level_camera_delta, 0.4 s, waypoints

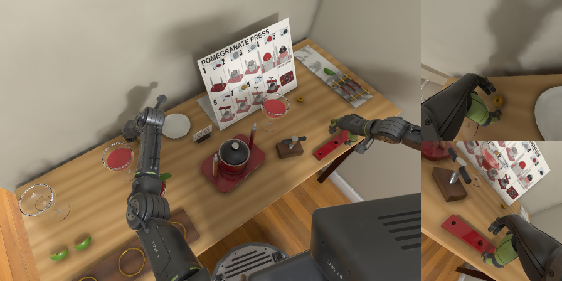R 476 865 510, 10 99 10, -59 -2 81, 50, tips 15 15 124, 24 79 126, 6 79 125, -10 40 66, -21 39 60. L -290 867 516, 0 100 -1, 94 -1 -33, 44, tips 15 -17 124, 24 -76 125, 7 -77 125, -10 -40 66, -22 -39 59. Base. Camera 915, -2 87 50, 100 2 0

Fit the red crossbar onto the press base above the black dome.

R496538491499503500500t500499500i500500500m500501500r500500500l500500500 L500500500500500500501t500501500i500499500m500500500r500500500l500500500
